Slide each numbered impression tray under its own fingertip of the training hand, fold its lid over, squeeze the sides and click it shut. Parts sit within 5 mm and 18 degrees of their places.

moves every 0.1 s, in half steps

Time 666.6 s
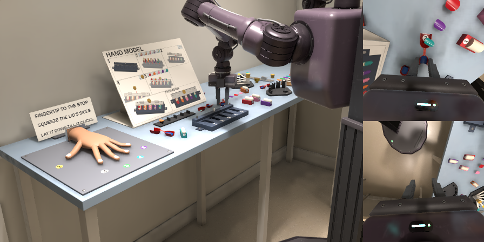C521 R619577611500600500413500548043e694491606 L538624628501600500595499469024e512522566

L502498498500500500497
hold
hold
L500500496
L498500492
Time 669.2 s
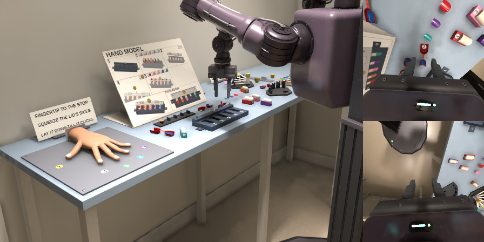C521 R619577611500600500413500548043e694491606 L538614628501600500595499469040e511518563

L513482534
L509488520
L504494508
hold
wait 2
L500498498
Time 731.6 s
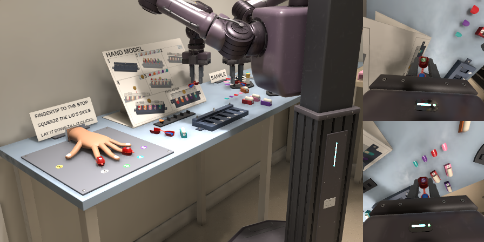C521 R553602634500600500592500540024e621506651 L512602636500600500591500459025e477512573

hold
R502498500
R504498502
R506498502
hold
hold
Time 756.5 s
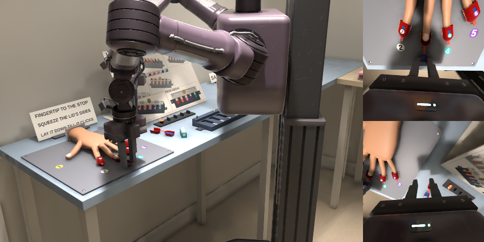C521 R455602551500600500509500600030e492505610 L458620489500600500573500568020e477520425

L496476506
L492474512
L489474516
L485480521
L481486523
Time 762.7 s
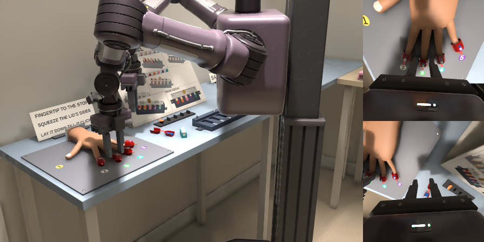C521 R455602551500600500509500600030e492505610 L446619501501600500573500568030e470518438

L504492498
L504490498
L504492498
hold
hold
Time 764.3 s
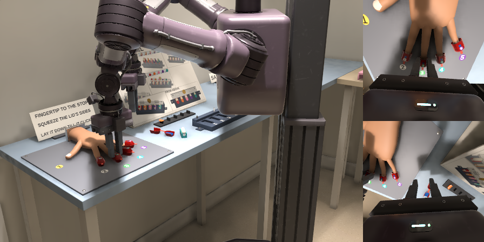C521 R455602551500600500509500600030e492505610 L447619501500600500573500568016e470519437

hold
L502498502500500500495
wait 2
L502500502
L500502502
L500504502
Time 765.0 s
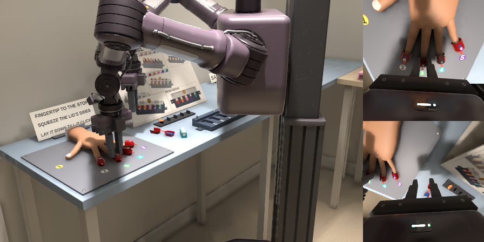C521 R455602551500600500509500600030e492505610 L447620501501600500573500568016e470519438

L500506502
L500508502
hold
hold
L500504502502500502510
L500500502502500502515
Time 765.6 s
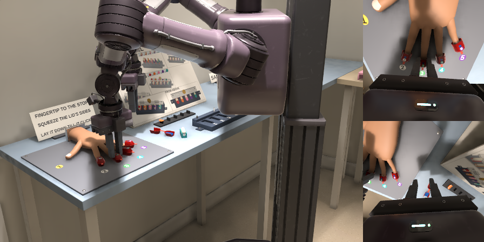C521 R456602551500600500509500600030e492505610 L447620501500600500573500568015e470519438

hold
hold
L502498500
R504496504 L504494500
R507488520 L504478500
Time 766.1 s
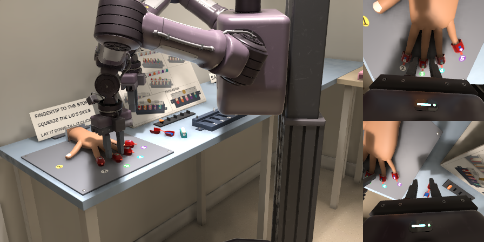C521 R455601551500600500509500600030e493505611 L446620501500600500573500568030e470519437

R511480540 L502460502
R516468559 L506436512498498500500e510466508
R521460575 L513422524498496500513e513456516
R523456585 L526436553500492500500
R521456587 L539460579500488500500
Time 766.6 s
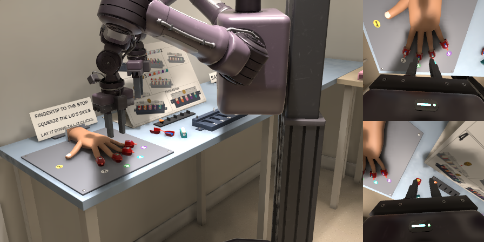C521 R459593568500600500509500600030e505502624 L449604507500600500571500571030e472511440

R519456589 L545482590500486500500
R521456589e571488540 L545494592500484498500
R523454587e575482529 L545500594500484500500
R523454583e565492526 L547500594500486500500
R521458575e551504524 L547498592502486500500e493500590
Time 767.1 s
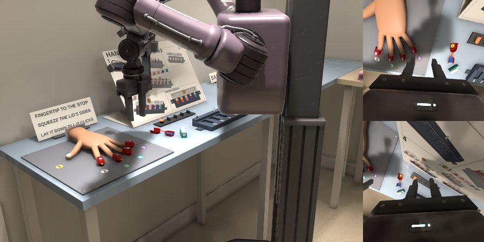C521 R465580593500600500509500600030e525501636 L461602533500600499560500580043e467510463

R516464565e539506519 L545500590502486500500e507486592
R512474548e526500507 L541500583500486500500e513488586
R509482530e518492499 L536500571500488500500e510500572
R504490514e508492496 L528500551502492500500
L517498531502494500500
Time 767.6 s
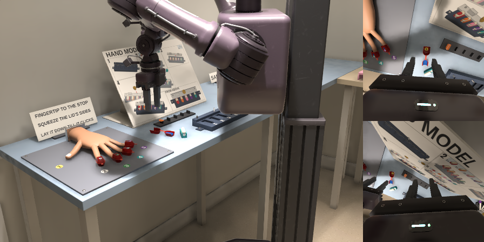C521 R468574605500600500509500600030e534501639 L472602555500600499550500587043e469508484

R500498496 L508498514
hold
hold
hold
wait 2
R502498494 L500500496
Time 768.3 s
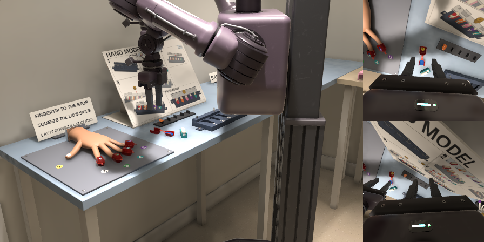C521 R467574605500600500509500600030e533501639 L473602557500600500549500587043e470509486

hold
hold
hold
L502514498
L502530496
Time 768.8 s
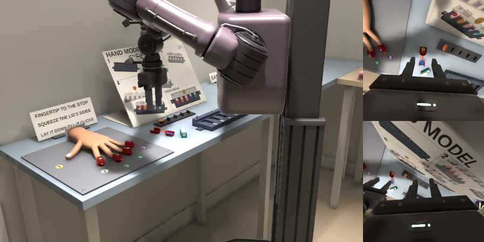C521 R467574605500600500509500600030e533500639 L472603557500600500549500587043e469510486

L502542496
L502548498
L502554498500502502500
L502554498
L502546498
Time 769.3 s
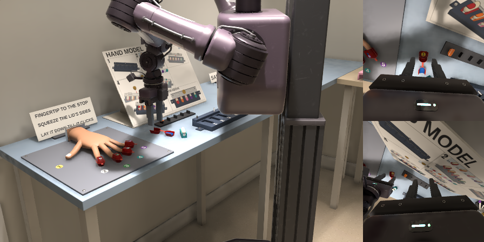C521 R467574605500600500509500600030e533501639 L472617556500600500550500587043e467517489

L502538498
L502528498
L502518498
L502508496
hold
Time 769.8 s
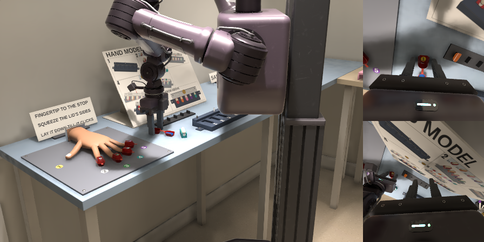C521 R467574605500600500509500600030e533501639 L473624556500600500550500587043e466521490

L502500498
hold
L502498498500500500496
hold
hold
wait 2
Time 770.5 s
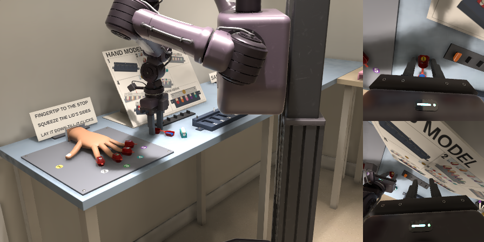C521 R467574605500600500509500600030e533501639 L473624556500600500550500587039e466521490

L500500498500500500496
hold
L502498498500500500496
hold
L502498498502500500496
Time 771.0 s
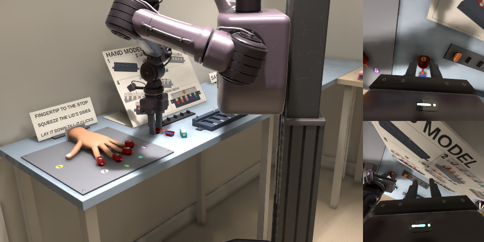C521 R467574605500600500509500600030e533501639 L473624556500600500550500587028e466521490

hold
L502500498500500500496
hold
hold
L502498498
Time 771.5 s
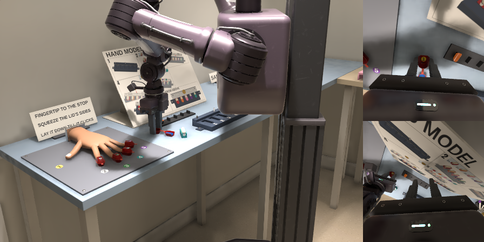C521 R467574605500600500509500600030e533501639 L473624556500600500549500587027e466521490

L502488498
L502472498
R504498496 L502456498
L500444498e512466492
L502436498
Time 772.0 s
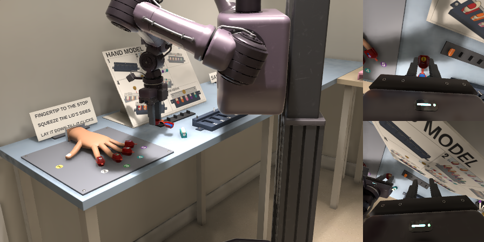C521 R468574604500600500509500600030e533501639 L472614556500600500550500587027e467516488

L502430500
L502440498
L502456498
L502474498
hold
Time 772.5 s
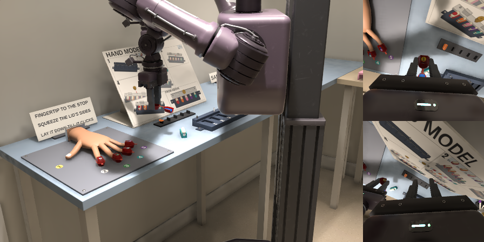C521 R468574604500600500509500600030e533501639 L473602556500600500549500587027e470509485

hold
hold
L483500481500510500500
L465500461500522500500
L446498444500532500500
L436498432500538500500
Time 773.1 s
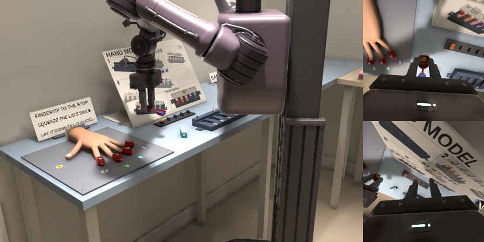C521 R468574604500600500509500600030e533501639 L465602549500600500562500578027e469507478

L429500426500542500500
L427500424500544500500e506484446
L425498425500546500500e508482452
L425498425500546500500e509488458
L425498423500546500500
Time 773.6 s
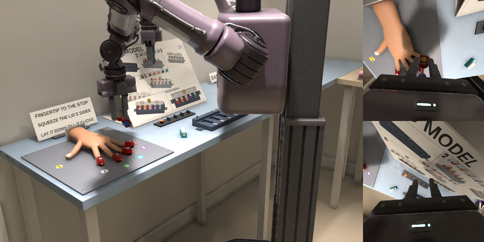C521 R468574604500600500509500600030e533501639 L444602529501600500589500546027e471504463

L423498423500546502500
L425498423500546502500e501504472
L425498423500548500500e491520468
L425498423500548500500e485534469
L425500425500546500500e485534478
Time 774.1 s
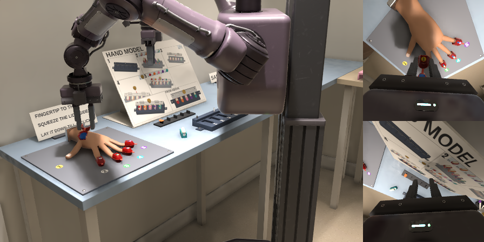C521 R468574604500600500509500600030e533501639 L423602508500600500600500503027e470507453

L432500430500542502500e486530488
L442498440500536502500e490518498
L458500453498528500500e494508506
L473498469498520500500
L487498484
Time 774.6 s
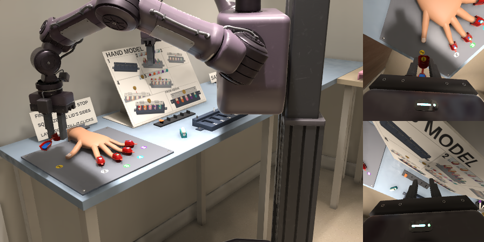C521 R468574604500600500509500600030e533500639 L408602493501600500596499473027e468510452

R502500500 L498498496500502502500
hold
hold
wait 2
L504500500
L504500502
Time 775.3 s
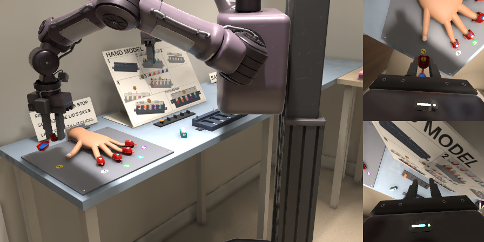C521 R468574604500600500509500600030e533501639 L408602493500600500596500472027e469510452

hold
hold
hold
L502516502e490520502
L502534506e484534501
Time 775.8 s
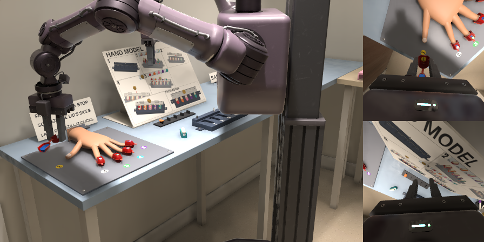C521 R468574604500600500509500600030e533501639 L408605494500600500596500472027e468512452

L504548506
L504554508500502500500
L504556508
L502552506e486540502
L502542504e486542500
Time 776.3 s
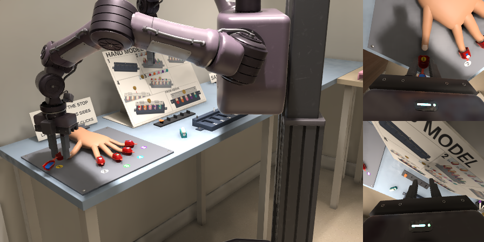C521 R468574604500600500509500600030e533501639 L408619496500600500596500471027e464521452

L504532502
L504520502
L504510506
L506504512
L509504516
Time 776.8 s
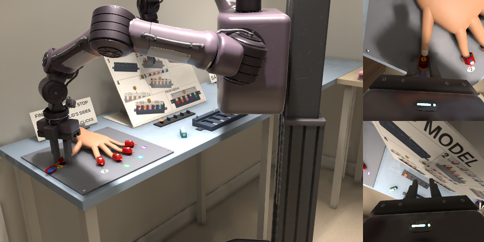C521 R468574604500600500509500600030e533501639 L409623498500600500596500471028e462525453

L509502518
L509502520
L509502520
L509500518
L508500514
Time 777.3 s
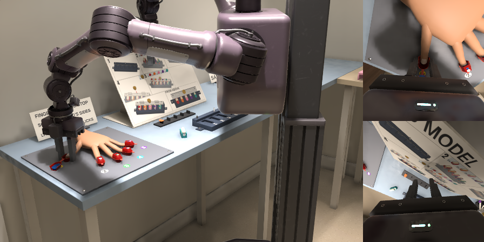C521 R468574604500600500509500600030e533501639 L410623503500600500596500471028e462525456

L506500510
hold
L504500504502500500500
L504498502
L502496500502500500510
hold
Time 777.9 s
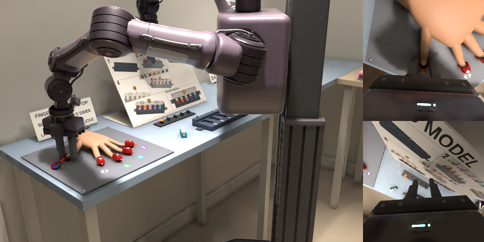C521 R467574604500600500509500600030e533501639 L410623503500600500596500471027e462525456

L502496500
hold
hold
hold
L502498496
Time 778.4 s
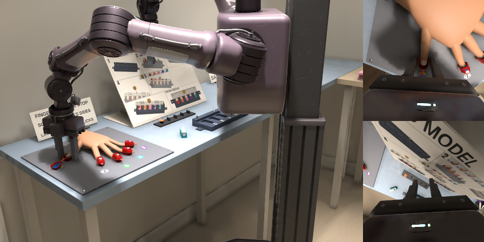C521 R468574604500600500509500600030e534501639 L410623504500600500596500471037e462525456

L497498484
R502498498 L493496470
L491494458
L490494452
L490496454
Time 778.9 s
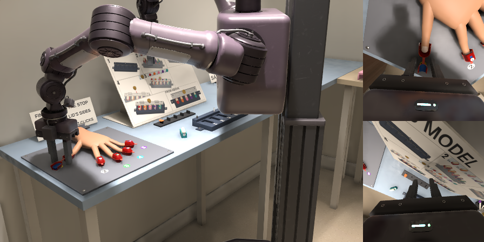C521 R467574604500600500509500600030e533501639 L408622494500600500596500471037e463525451

L491496460
L493494470
L495496476
L498498486
hold
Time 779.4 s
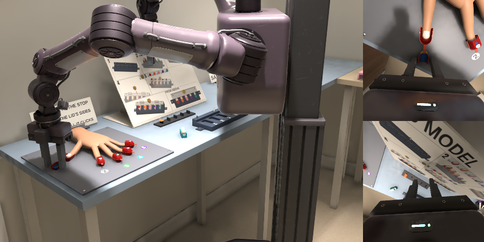C521 R467574604500600500509500600030e533501639 L406621488500600500596500471037e464524448

L502498500
hold
L502498500500500500497
L502498500500500500496
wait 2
L502500498500500500497
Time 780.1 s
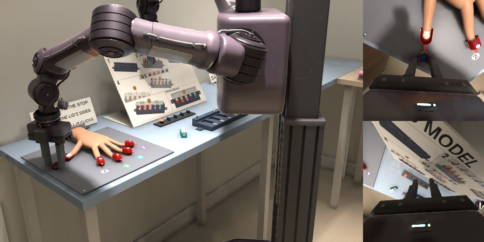C521 R467574604500600500509500600030e533501639 L406621488500600500596500471033e464524448

hold
L504498500500500500497
L504498500
L502498498500500500497
hold
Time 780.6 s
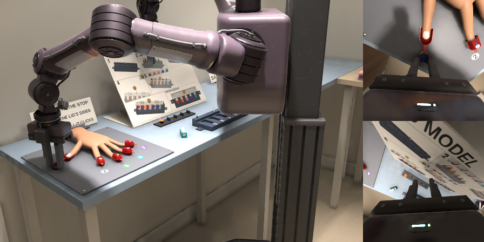C521 R468574604500600500509500600030e533501639 L406621488500600500596500471025e464524448

L502500500500500500497
hold
hold
hold
L502498498
L502494500
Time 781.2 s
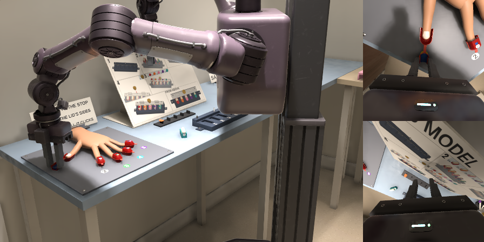C521 R467574604500600500509500600030e533501639 L406621488500600500596500471023e464524448

L502486500
L504478504
L506474508
L509472516
L509474520
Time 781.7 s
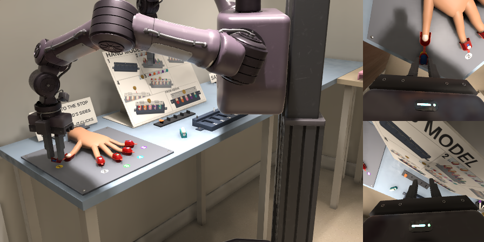C521 R468574604500600500509500600030e533501639 L407615491500600500596500471023e465521449

L509480526
L511486530
L511492532
L513500534
L513508532
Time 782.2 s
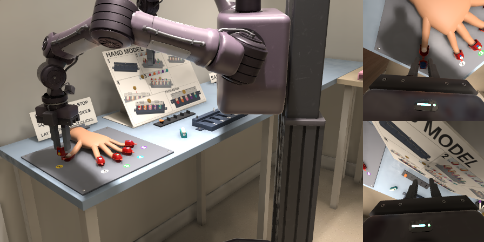C521 R468574604500600500509500600030e533501639 L409613500500600500596500471023e464520453

L511514528
L509518522
L509518516
L506518512
L504518508
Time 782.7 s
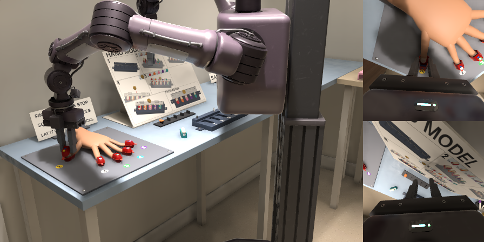C521 R467574604500600500509500600030e533501639 L411618505500600500596500471023e463523456

L502514504
L502510500
L502508498
L500506498
hold
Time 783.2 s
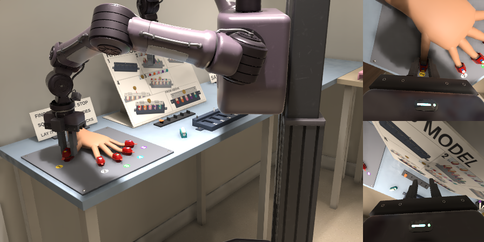C521 R468574604500600500509500600030e533501639 L411620506500600500596500471023e462524457

hold
L502504498500500500510
hold
hold
hold
L502496496
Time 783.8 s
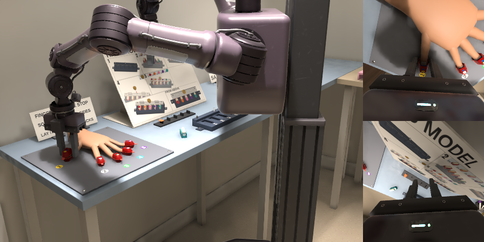C521 R467574604500600500509500600030e533501639 L411621506500600500596500471033e462525457

L502480494
L502470494
L502478496
L502492498
hold
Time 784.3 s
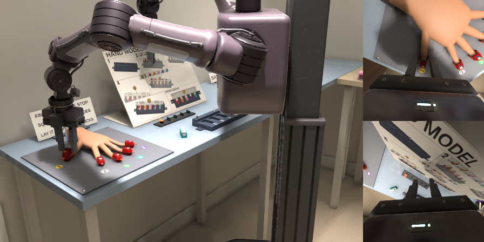C521 R468574604500600500509500600030e533501639 L411617505500600500596500471033e463522456

L502500498500500500495
hold
hold
hold
L502498498500500500495
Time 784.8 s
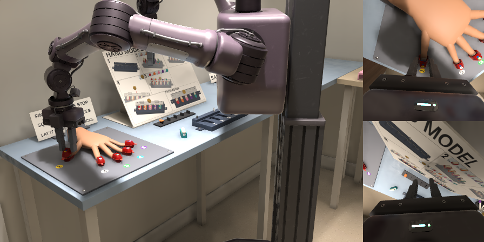C521 R468574604500600500509500600030e533501639 L411617505500600500596500471023e463522456

hold
L502500500
L502508500
L502514500
L502510500500500500497
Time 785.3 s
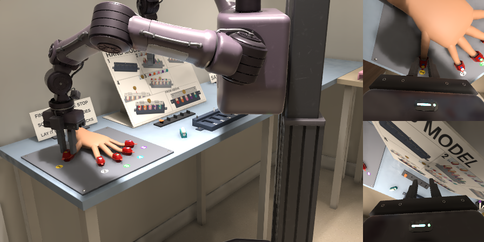C521 R468574604500600500509500600030e533501639 L411619505500600500596500471020e462523457

L502502498500500500496
hold
L502498498500500500495
hold
hold
L502500498
